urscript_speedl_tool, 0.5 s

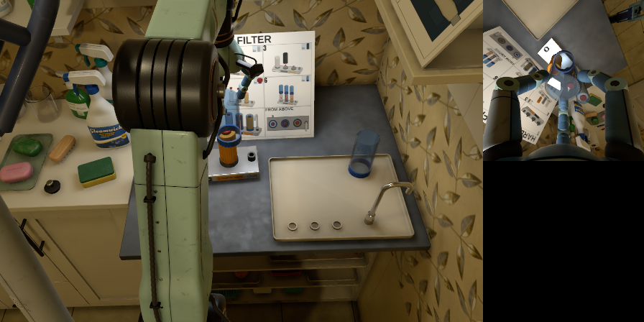R -62 607 684, 1 100 0, -93 1 -38, 53, tips 0 -34 146, 29 17 146, -31 18 146. Base. Camera 910, -3 77 64, 100 4 0

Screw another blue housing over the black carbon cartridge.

speedl(in_tool([-0.140, 0.130, 0.007, 0.00, -0.01, -0.38]), a=5)
rq_move(187)
set_thumb([0.000, 0.000, 0.000])
set_index([0.000, 0.000, 0.000])
set_middle([0.000, 0.000, 0.000])
set_base([0.000, 0.000, 0.000])
